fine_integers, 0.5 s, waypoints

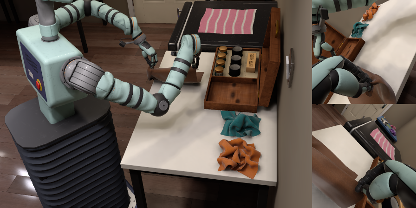R 593 -168 112, 1 0 -100, 78 63 1, 0, tips 12 47 99, 18 36 101, 3 47 106. L 453 -16 111, 0 0 -100, -38 93 0, 0, tips 11 -38 103, 18 -46 106, 4 -43 105. Base. Camera -298 -1332 1087, 39 68 -62, 82 -56 -10
59295,-16758,11240,13502,28325,65,0,1233,4716,9871,1780,3607,10075,329,4722,10619,45349,-1577,11122,-6050,30797,-16,0,1129,-3816,10317,1836,-4562,10616,390,-4291,10457,0,0,0

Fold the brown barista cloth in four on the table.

59939,-16175,10684,13266,27819,1918,0,1597,6013,9007,1588,2813,9610,400,3571,9969,45968,-912,10611,-5806,29648,1088,0,1614,-6430,8808,1612,-2404,9461,420,-3352,9925,1,0,0
